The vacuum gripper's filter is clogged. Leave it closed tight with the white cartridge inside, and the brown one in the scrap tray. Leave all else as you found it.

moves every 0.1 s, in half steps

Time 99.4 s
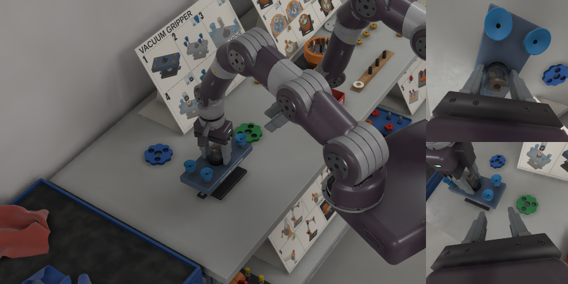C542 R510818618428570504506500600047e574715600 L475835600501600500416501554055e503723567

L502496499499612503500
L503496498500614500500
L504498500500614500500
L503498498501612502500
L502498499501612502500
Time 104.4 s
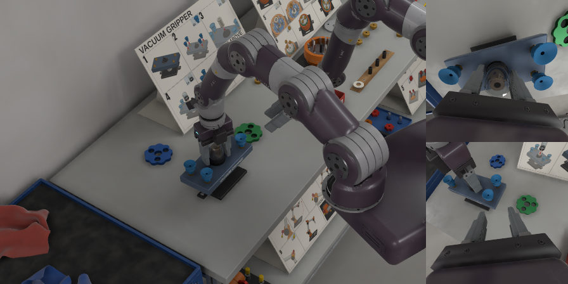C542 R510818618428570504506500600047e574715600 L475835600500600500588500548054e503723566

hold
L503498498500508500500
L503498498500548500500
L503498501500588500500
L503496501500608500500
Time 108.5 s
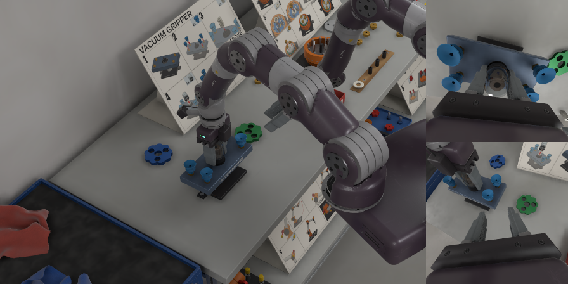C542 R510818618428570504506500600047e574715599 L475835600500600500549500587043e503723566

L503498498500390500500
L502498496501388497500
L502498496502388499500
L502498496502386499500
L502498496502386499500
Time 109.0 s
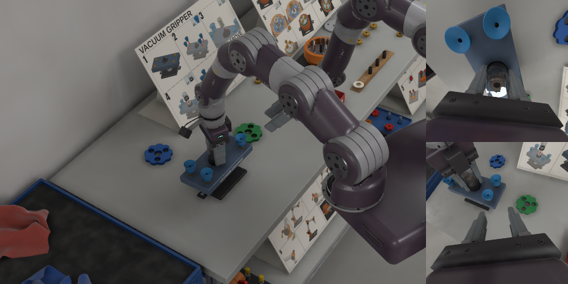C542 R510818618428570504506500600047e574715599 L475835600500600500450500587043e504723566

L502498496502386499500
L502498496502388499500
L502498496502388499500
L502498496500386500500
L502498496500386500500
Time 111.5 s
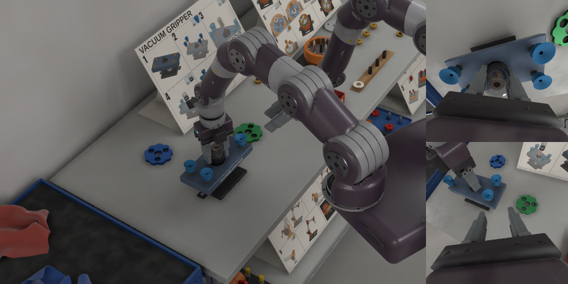C542 R510818618428570504506500600047e575715599 L475834600500600500588500548043e503723566

hold
L503498498500502500512
hold
hold
hold
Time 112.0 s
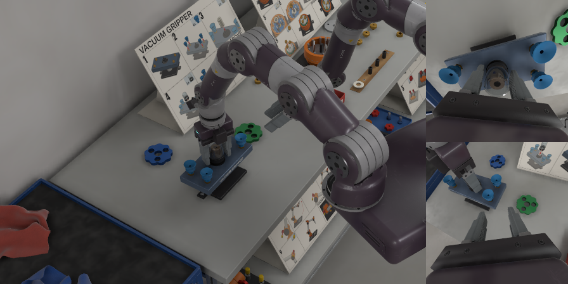C542 R510818618428570504506500600047e575715599 L475834600500600500588500547055e503723566

L501498502500508500500
L502498499500544500500
L503498498500584500500
L503498498501604502500
L502496499501608502500
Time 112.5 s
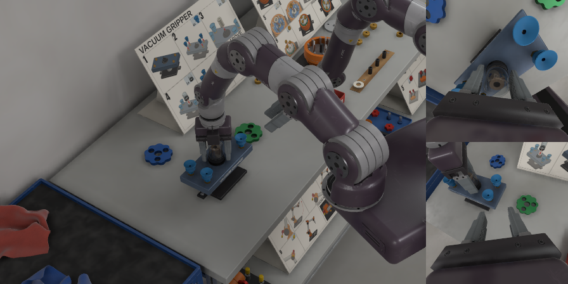C542 R510818618428570504506500600047e575715599 L475835600500600500599500488055e503723566

L502496499498610501500
L502498499498608501500
L504500500500608500500
L502498499500608500500
L502496499500608500500
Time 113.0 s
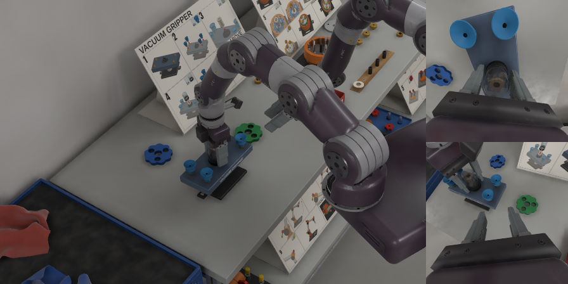C542 R510818618428570504506500600047e575715599 L475835600500600500552500414055e503723566

L502496499501608502500
L503498498501608502500
L503498498498608501500
L504498500498608501500
L503498501500610500500
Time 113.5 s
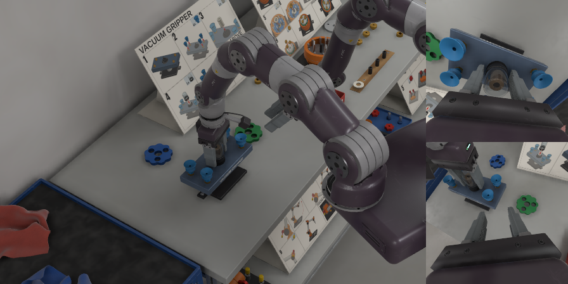C542 R510818618428570504506500600047e575715599 L475834600500600500447500415055e504723566

L502498499500610500500
L502498499498608501500
L503498498498608501500
L503498498500608500500
L502498499501608502500
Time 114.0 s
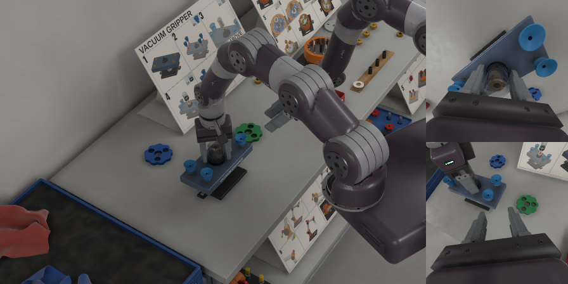C542 R510818618428570504506500600047e575715599 L475835600501600500400501499055e503723566

L502496499501608502500
L503496501500608500500
L502498499498608501500
L502498499499608503500
L504498500501608502500
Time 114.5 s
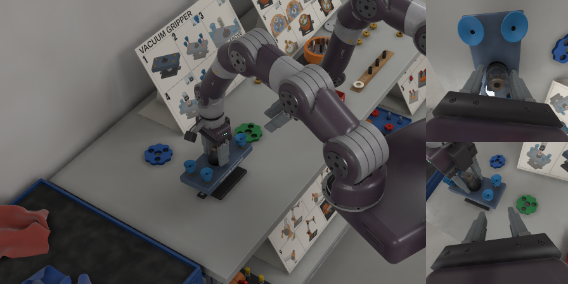C542 R510818618428570504506500600047e575715599 L475834600500600500437500578055e504723566

L504498500500608500500
L502498499500602500500
L502498499501564502500
L502498499501524502500
hold
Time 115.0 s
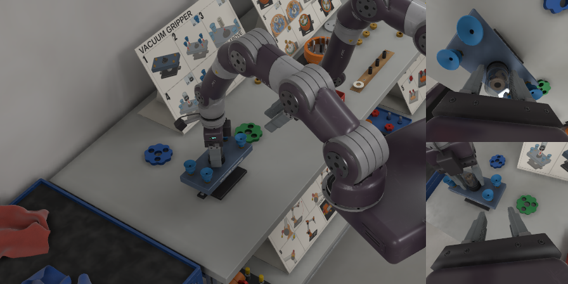C542 R510818618428570504506500600047e575715599 L475835600500600500502500600055e504723566

hold
L502496499500498500460
L502496499500498500460
L502498499500500500460
L503498498500500500490
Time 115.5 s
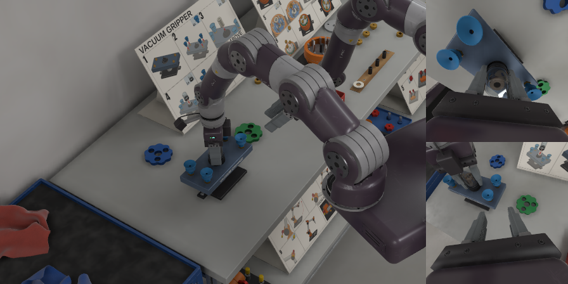C542 R510818618428570504506500600047e575715599 L475834600500600500501500600043e504723566

L503498498500492500490
L503498498500456500490
L503498498500416500500
L503498498500394500500
L503498498500392500500
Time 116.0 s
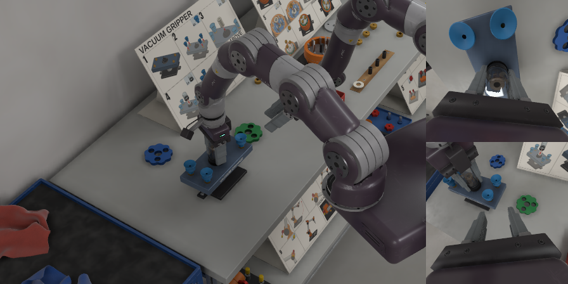C542 R510818618428570504506500600047e575715599 L475834600500600500443500582043e504723566

L503498498502392499500
L503498498502392499500
L503498498502392499500
L503498498502390499500
L503498498502390499500
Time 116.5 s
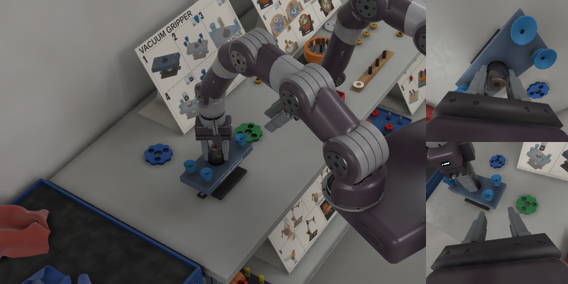C542 R510818618428570504506500600047e575715599 L475834600500600499400500496043e504723566

L503498498502392499500
L502498499502392499500
L502498499502392499500
Re501502502 L502498499502392499500e493498504
L502498499502392499500
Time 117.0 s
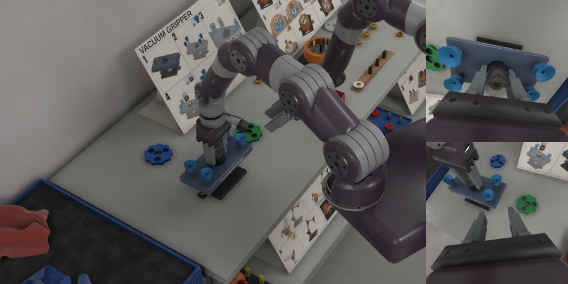C542 R510818618428570504506500600047e575715599 L475834600500600499450499414043e504723566

L502498499502390499500
L502498496502390499500
L502498496503392501500
L502498496503392501500
L502496496503392501500
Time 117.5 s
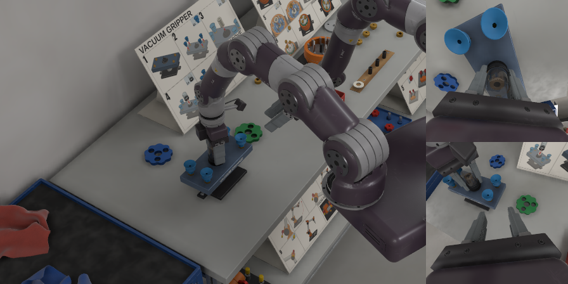C542 R510818618428570504506500600047e575715599 L475834600500600499537499407043e503723566

L502496496503392501500
L502496496503390501500
L502494496503390501500
L502494496503392501500
L502492496503392501500
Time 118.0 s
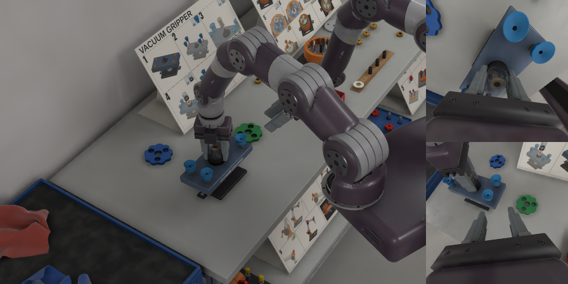C542 R510818618428570504506500600047e575715599 L475834600501600500600499491043e503723566

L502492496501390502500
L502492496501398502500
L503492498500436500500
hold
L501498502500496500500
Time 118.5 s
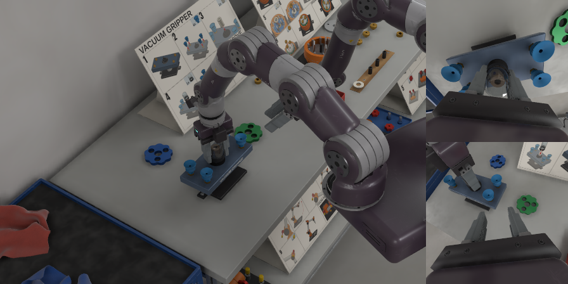C542 R510818618428570504506500600047e575715599 L475833600500600500588500548043e503722566

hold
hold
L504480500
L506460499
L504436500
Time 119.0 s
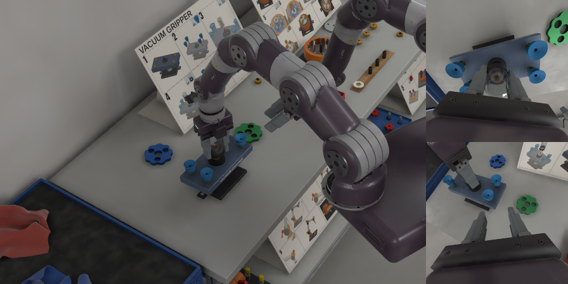C542 R510818618428570504506500600047e575715599 L475828600500600500588500548043e504719565

L503422498
L503418498
L503428498
L503454501499500498490
L503482501497500499490
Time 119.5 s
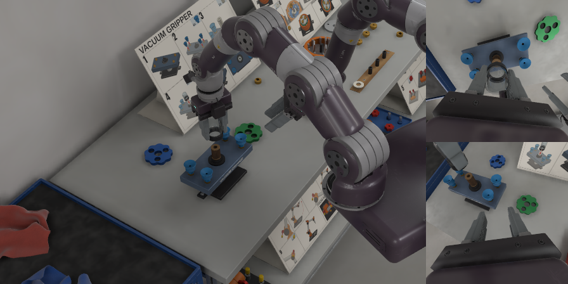C542 R510818618428570504506500600047e575715599 L475812600500600500588500548042e508707561

L502496499498500501490
L502500499500500500500
hold
hold
L503496498
hold
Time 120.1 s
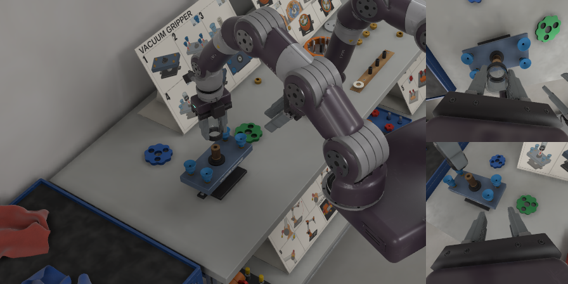C542 R510818618428570504506500600047e575715599 L475812600500600500588500548042e508707561

hold
hold
R472500482500496504500 L482496478500494500500
R441500466501490509500 L459496457500486500500
R419500454500488512500 L442496442500480500500
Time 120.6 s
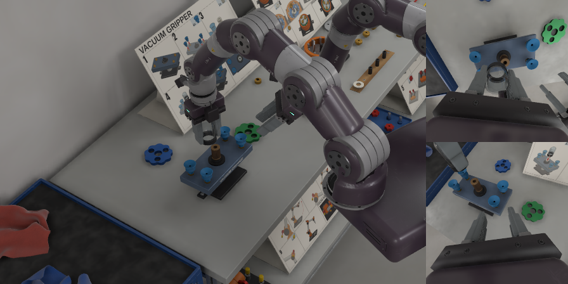C542 R502818613426567501501500600047e572717597 L469812594501600500584499554042e505707558

R412500449500486512500 L437496433500478500500
R410504450500486512500 L439494429498478501500
R412508454499488513500 L446494432498480501500
R417520465499492510500 L458494444499482503500
R424532477 L468496456499486503500
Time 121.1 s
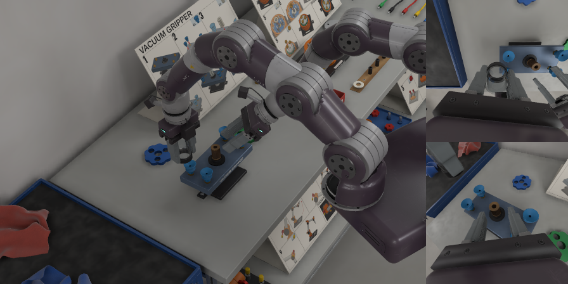C542 R480821603421561493492501600047e563730590 L455811579500600500574499568042e497706549

R443532488 L482496476
R462524496
R482512497
hold
hold
